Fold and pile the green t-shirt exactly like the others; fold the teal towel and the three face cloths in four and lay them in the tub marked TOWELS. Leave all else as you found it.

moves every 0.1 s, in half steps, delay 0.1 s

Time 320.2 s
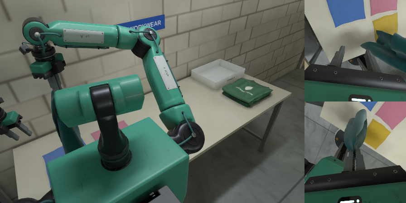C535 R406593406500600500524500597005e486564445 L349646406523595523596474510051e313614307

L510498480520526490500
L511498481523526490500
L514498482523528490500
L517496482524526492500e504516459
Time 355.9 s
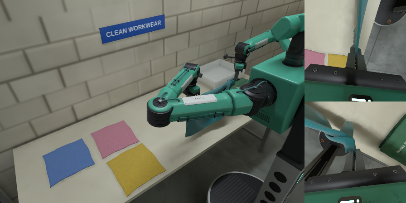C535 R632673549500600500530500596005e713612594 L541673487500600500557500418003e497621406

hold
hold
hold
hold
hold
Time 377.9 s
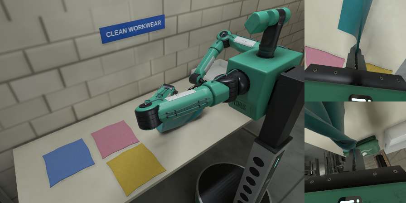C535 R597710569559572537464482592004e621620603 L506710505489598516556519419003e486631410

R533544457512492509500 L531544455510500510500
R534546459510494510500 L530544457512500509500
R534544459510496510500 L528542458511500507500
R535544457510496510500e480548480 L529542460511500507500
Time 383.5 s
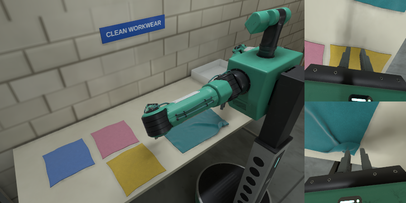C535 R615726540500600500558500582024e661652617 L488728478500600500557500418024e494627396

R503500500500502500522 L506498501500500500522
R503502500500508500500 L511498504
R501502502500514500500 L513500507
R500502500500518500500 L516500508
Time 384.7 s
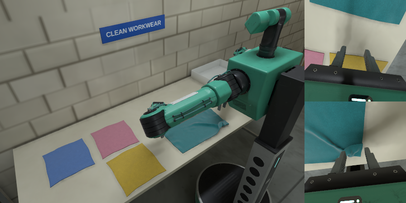C535 R614727541500600500584499555046e664658616 L497729483500600500557500418046e492631400

R498504501500530500500 L528500516
R500504503498532501500 L529502518
R500504503498534501500 L529502518
R498504501500534500500 L531502517
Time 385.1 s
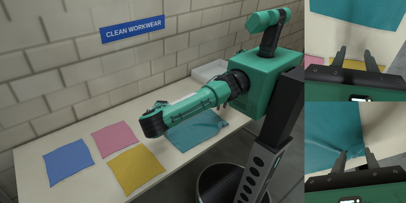C535 R613728541500600500594500535046e666662615 L502730487500600500557500418046e490634403

R498504501500534500500 L531502517
R498504501500534500500 L531502517
R498506501500534500500 L529502518
R498506501500536500500 L532504518
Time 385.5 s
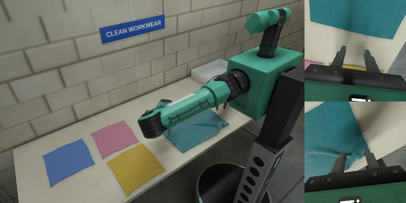C535 R612729542500600500600500507046e669667614 L509731491500600500557500418046e488640408

R498506501500536500500 L532504518
R498506501500536500500 L532504518
R498506501500536500500 L532506518
R497506502500536500500 L532508518
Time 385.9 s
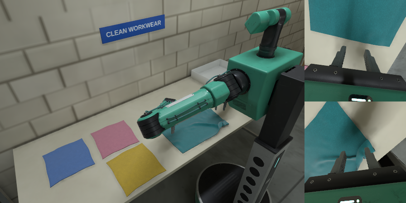C535 R611731542500600500599500483046e670670612 L514732494500600500557500418046e487644411

R498508501500534500500 L531508517
R498508501500534500500 L528510516
R498510501500534500500 L528512516
R497512502500534500500 L527512515
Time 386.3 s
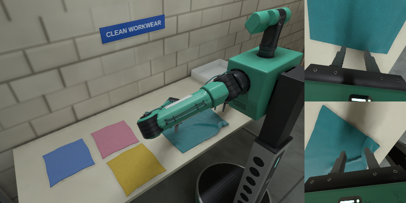C535 R610732542500600500591500458046e672674610 L520734498500600500557500418046e486649417

R497512502500532500500 L527514515
R498512501500530500500 L525516513
R498514501500530500500 L524516512
R497518502500530500500 L523516510
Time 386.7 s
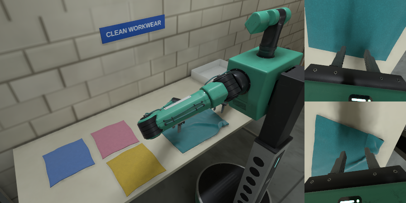C535 R609735543501600500578499437046e674678608 L526738502500600500557500418046e486655422

R497518502500528500500 L520516510
R497518500500526500500 L519516511
R497518500501526502500 L517516509e501518524
R497518500501524502500 L517516509e500516523
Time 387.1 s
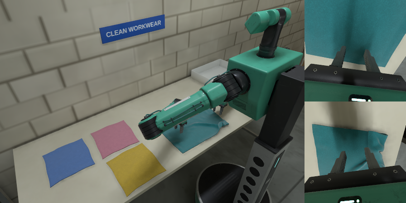C535 R608739543501600500563499422046e675683606 L530742504500600500557500418046e487660426

R497518502500522500500 L515516509
R497518502500520500500 L515514506
R498516501500520500500 L515512506
R499514498500518500500 L513512507
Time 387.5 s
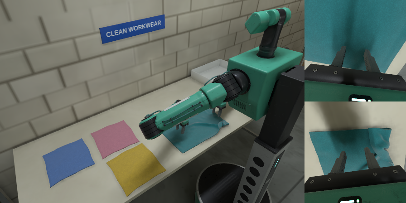C535 R606743544501600500548500412046e677686603 L533745506500600500557500418046e487663429

R500514500500516500500 L512510506
L508506501
hold
R502498499
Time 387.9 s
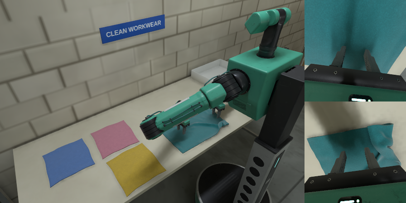C535 R606746544501600500539500408046e678688601 L535748507500600500557500418046e487666431

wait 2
R502500499500502500500
L501498502
hold
R503498500
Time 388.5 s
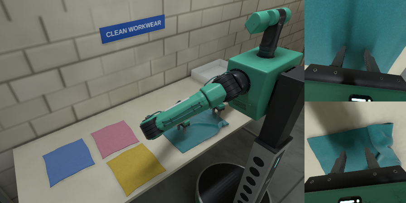C535 R606746544501600500538500407046e678689601 L535748507500600500557500418046e487666431

hold
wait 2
R500510487 L501506504
R497520477 L498516507
R496524475 L498520507
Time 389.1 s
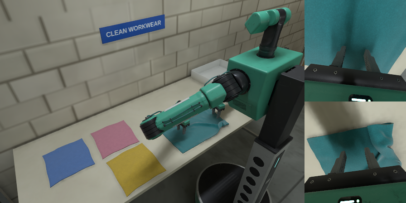C535 R606747543501600500538500407046e677689601 L534748508500600500557500418046e487666432

R497524480 L498520504
R500524487 L500518503
R501520492 L500516503
R502514496 L501512502
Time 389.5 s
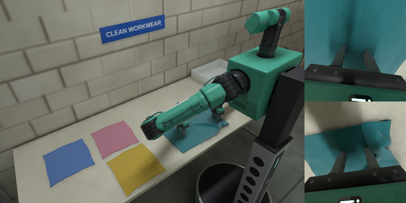C535 R605753539501600500538500407046e675693598 L534753509500600500557500418046e488668433

R502510499 L503508500
R502506499 L502504499
R502504499 L502504499
L502506499498500501500
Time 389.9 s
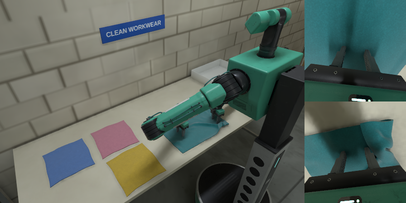C535 R605755538501600500538500407046e675694597 L533755509500600500557500418046e488669433

hold
hold
R503504500500500500497 L502504499500500500497
R503504500500500500496
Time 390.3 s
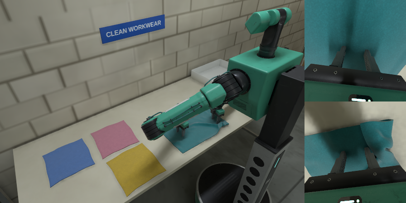C535 R605755538500600500538500407046e675694597 L533755509499600500557500418046e488669434

L502504499500500500497
R502504499500500500497
L502504499500500500497
R503504500500500500497
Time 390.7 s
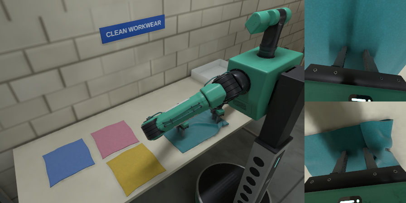C535 R605755538500600500538500407040e675694597 L533755509499600500557501418041e488669433

L503504498500500500497
R503504500500500500497
L502504499499500498497
R504504499500500500497
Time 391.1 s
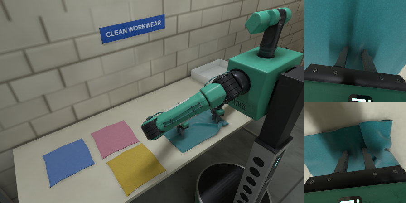C535 R604755538500600500538500407035e675694597 L533755509499600501557501418035e488669433

L502504499500500500497
R503504500500500500497
Re498494504 L503504498500500500497
R503504500500500500497
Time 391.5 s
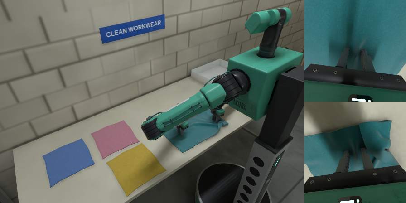C535 R605755538500600500538500407029e675694597 L533755509500600500556500417030e488669433

L502504499498500501497
R503504498499500498497
L502504499500500500497
R503504500500500500497
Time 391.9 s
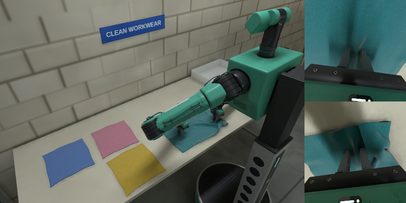C535 R605755538500600500538500407024e675693597 L533755509499600500556500417024e489669434

L502504499500498500497
R503504500500500500497
L502504499500500500497
R502504499500500500497
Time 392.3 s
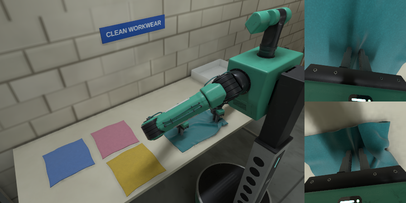C535 R605755538500600500538500407018e675693597 L533755509500600500557501418019e489669433

L503504498500500500497
R504504499500500500497
L502504499498500501497
R502504499500500500497
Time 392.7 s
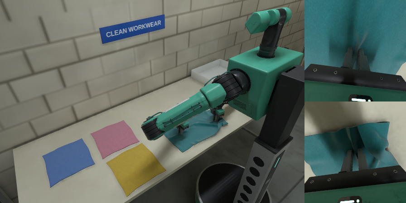C535 R605755538500600500538500407013e675693597 L534755509500600501557501418014e489669433

L502504499500500500497
R503504500500500500497
hold
R503504500500500500497 L502504499500500500497
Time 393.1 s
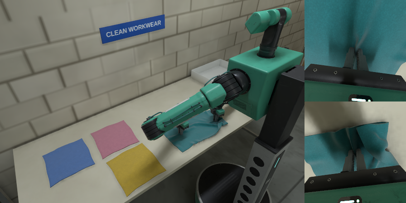C535 R605755538500600500538500407007e675693597 L534755509500600500557501418009e489669433

hold
hold
hold
hold
R503504500500500500508 L502504499500500500508
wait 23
R502496506500498500504 L502494499498500501504
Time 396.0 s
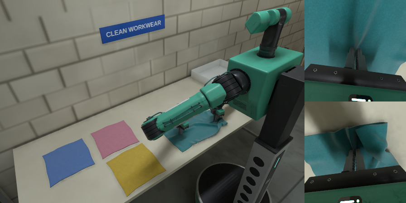C535 R605755538500600500538500408005e675693597 L534755509500600501557501418005e489669433

R500486510500496500500 L500484497
R498476514500494500500 L500474500500500500504
R499470516500494500500 L502466499
R501466517500494500500 L500462497
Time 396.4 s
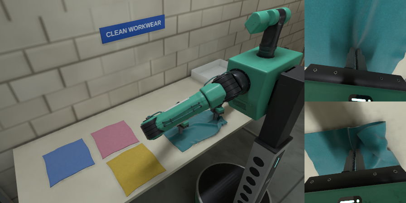C535 R604751541500600500541500409004e675691599 L533751509500600500556500417005e488668433

R498462517500494500500 L500460497
R496460518500492500500 L502460499
R496458518500492500500 L502456499
R498456517500494500500 L500454497
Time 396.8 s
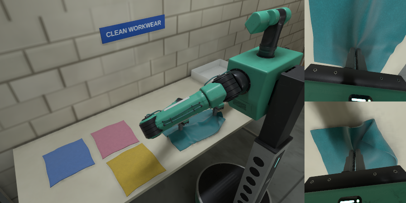C535 R603743545500600500546500411004e675686603 L533742509499600500556501417005e487664432

R495454516500494500500 L500454497
R495452516500492500500 L502454499
R497452515500492500500 L500454500
R497452515500494500500 L500454497
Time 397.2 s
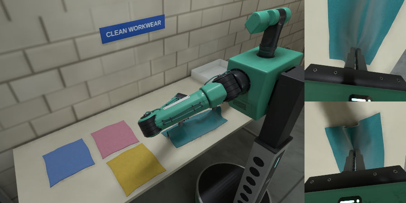C535 R602733548500600500550500413004e674681606 L533733508499600500556501417005e486660430

R495454514500494500500 L499456498
R495456514500494500500 L502458499
R497460512500494500500 L502460499
R497462512500496500500 L500462497
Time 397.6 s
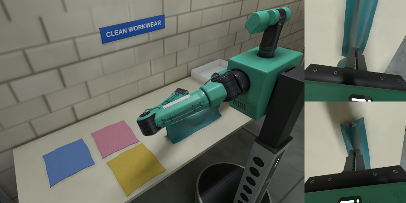C535 R601724551500600500553500416004e672676609 L532724508499600500556501417005e484657429

R497466510500496500500 L502466499
R499468508500496500500 L502470499
R498472507500496500500 L502474499
R501484504 L502486499
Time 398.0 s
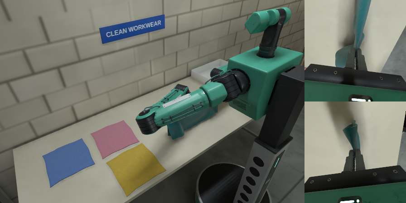C535 R600717554500600500556500417004e671672612 L532717508499600500556501417005e484654429

R503494500500498500500
hold
hold
hold
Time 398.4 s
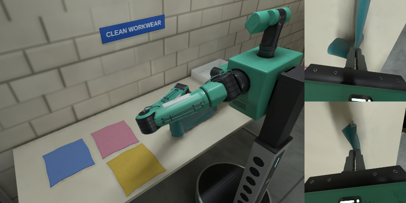C535 R599716554500600500557500418004e671670612 L532716508500600500556500417005e484653429

hold
hold
hold
hold
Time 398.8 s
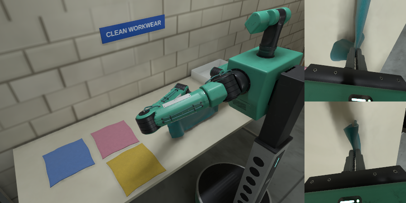C535 R599716554500600500557500418004e671670612 L532716508500600500556500417005e484653429

hold
hold
hold
hold
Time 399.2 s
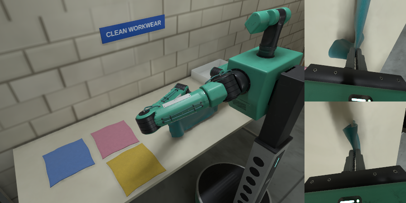C535 R599716554500600500557500418004e671670612 L532716508500600500556500417005e484653429

hold
hold
hold
hold
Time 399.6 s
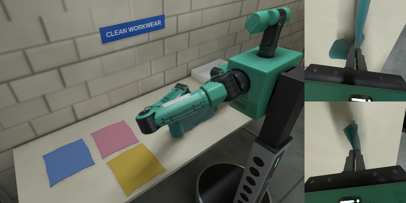C535 R599716554500600500557500418004e671670612 L532716508500600500556500417005e484653429

hold
hold
hold
hold
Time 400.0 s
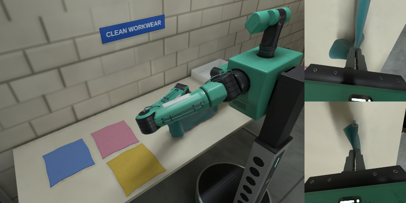C535 R599716554500600500557500418004e671670612 L532716508500600500556500417005e484653429

hold
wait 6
R491496515501500502500 L491494515e494494512
R480492530504500502500 L480490530503500500500
R473490544504500502500 L473488544504500502500
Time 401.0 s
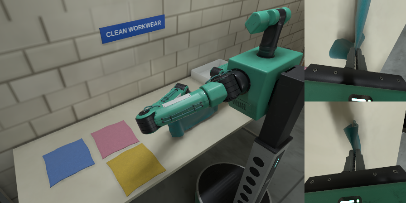C535 R599715555500600500556500417004e670670612 L531716509499600500557501417005e483653429

R468488550505500504500 L470488549505498504500
R464486555506500505500 L466486554506500505500
R463486557506498505500 L461486558508500507500
R461488561506498505500 L459488562508500507500
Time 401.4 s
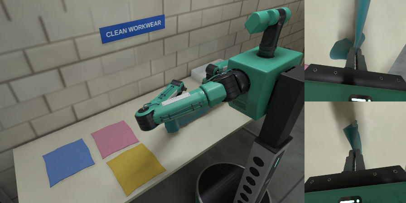C535 R591713566498600504556504417004e670666614 L524713519498600504557504418005e482653435

R459490565508500507500 L458490563506500505500
R459492562508500507500 L459490562506500505500
R461494561508500507500 L460492559508500507500
R464496555506500505500 L462494555508500507500
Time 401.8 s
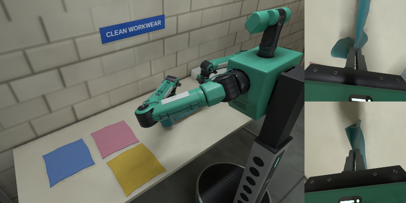C535 R582711579494599509556510418004e668662615 L515711533494599508556510418004e482655443

R468496550506500505500 L468496550506500505500
R470496543506500505500 L473496544506500505500
R479498534505500504500 L479498534505500504500
R494504512505500504500 L491504512505498504500
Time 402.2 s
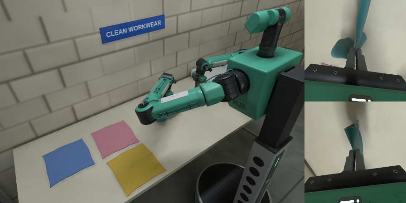C535 R574711590491599513556516418004e666660616 L507711544491599513556516418004e482656449

R510510490505500504500 L508510491505500504500
R517514477505500504500 L517514477506500505500
R520516474506500505500 L520516474506500505500e500498477
R520518474506500505500 L520518474506500505500
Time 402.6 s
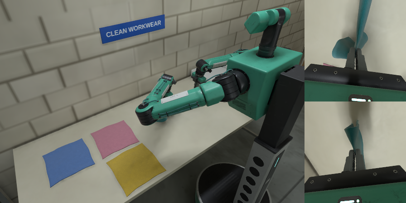C535 R574713590489598516555520419004e667661616 L507713544488598516556520419004e482657447

R522522473506500505500 L522520473508500504500
R522524470508500504500 L522522470508500504500
R523524467508500504500 L523524467506500505500
R524526466506500505500 L526526465506500505500
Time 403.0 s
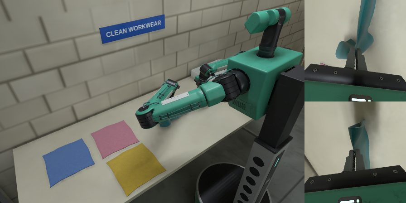C535 R579719584485596522555526420004e669666614 L511718538485596522555527421004e483657439

R527528466508500507500 L526526465509500505500
R527528466509500505500 L527528466509500505500
R527528464509500505500 L527530464508500507500
R526530462511500507500 L527530464509500508500
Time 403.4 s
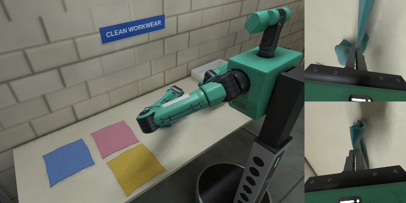C535 R584724577482595527554532422004e671669613 L516724531482594527554533422004e484658434

R527532464511500507500 L525530463511500507500
R526532465511500507500 L527532464511500507500
R526532465509500505500 L527532464511500507500
R526534465509500505500 L526532465509500508500
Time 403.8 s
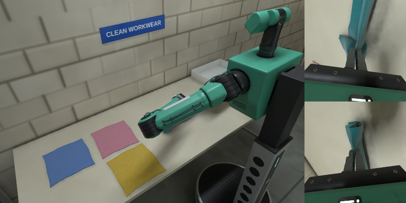C535 R589731569477591533552541425004e673676610 L521731523477591534552541425004e486661427

R526532465511500507500 L524530466508500507500
R524532466511500507500e499524486 L525530468509500505500
R523530467509500508500e480502498 L524530469511500507500
R520530467508500507500e443466514 L522530470511500507500
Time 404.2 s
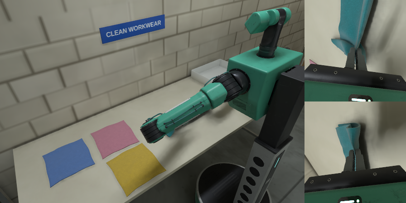C535 R594738562473588540550548428004e673682606 L526738516473588540550548428004e489663422

R518528471508500507500e409438520 L522528473508500507500
R516528475508500504500e394432514 L519528475508500507500
R517528477508500504500e396444500 L517528477508500507500
R517524477506500505500e407458488 L514524479508500504500
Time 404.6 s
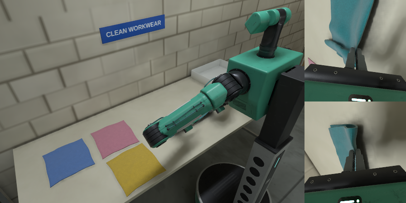C535 R598745556469583545547555431004e656672609 L530745510469584545547555431004e492667419

R516522478505500504500e418470480 L514522482508500504500
R512522483505500504500e429478477 L513520485506500505500
R510520487505502504500e440486475 L511518489506500505500
R507512492e465494484 L506510495
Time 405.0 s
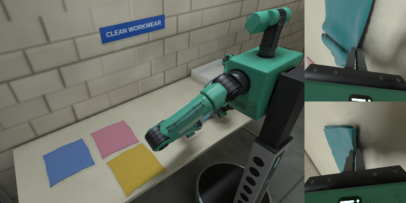C535 R600750553466580549545560434004e638665605 L533750506466580550546560434004e494670416

L503502498
hold
hold
hold
